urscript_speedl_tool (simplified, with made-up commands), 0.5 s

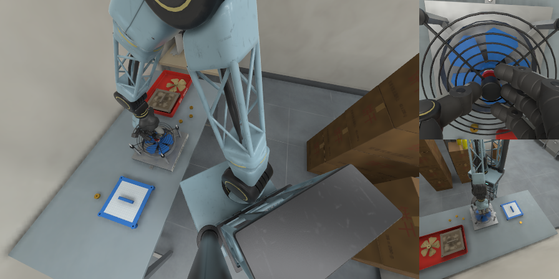R -300 646 395, -4 100 1, -95 -4 31, 24, tips 0 -22 175, 30 15 176, 0 26 179, -30 14 176. Camera 804, 0 87 49, 100 0 0

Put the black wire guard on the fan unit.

speedl(in_tool([0.000, 0.001, 0.023, 0.00, 0.00, 0.00]), a=5)
rq_move(240)
set_thumb([0.000, 0.000, 0.000])
set_index([0.000, 0.000, 0.000])
set_middle([0.000, 0.000, 0.000])
set_ring([0.000, 0.000, 0.000])
